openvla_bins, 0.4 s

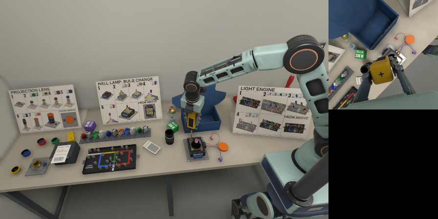R 151 57 932, 13 60 79, 88 30 -38, 41. Base. Camera 896, -5 -73 -68

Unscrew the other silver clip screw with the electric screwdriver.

131 115 120 128 128 128 61 128 128 128
